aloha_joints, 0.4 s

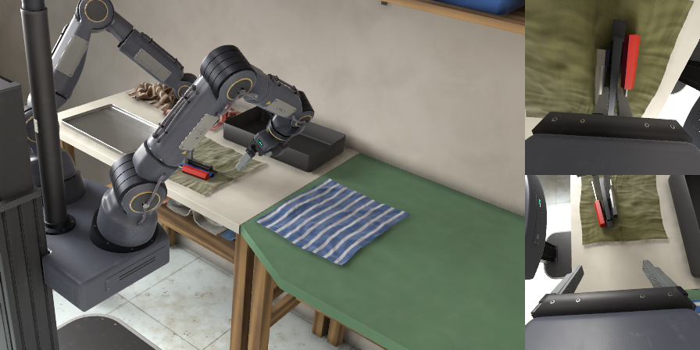R joints 25 22 13 98 9 64 -106, 446 -231 120, 0 54 -84, 100 0 0, 110. L joints -21 43 9 100 -31 51 -33, 434 17 31, 0 0 -100, -99 -10 0, 13. Torso joints 417. Base. Camera -753 -1172 919, 70 53 -49, 63 -77 7
[-0.364, 0.753, 0.163, 1.742, -0.547, 0.898, -0.578, 0.12, 0.433, 0.377, 0.228, 1.705, 0.153, 1.116, -1.858, 1.00, 0.417, 0.000, 0.000, 0.000]

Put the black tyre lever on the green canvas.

[-0.363, 0.754, 0.164, 1.739, -0.546, 0.901, -0.580, 0.26, 0.433, 0.377, 0.228, 1.705, 0.153, 1.116, -1.858, 1.00, 0.417, 0.000, 0.000, 0.000]
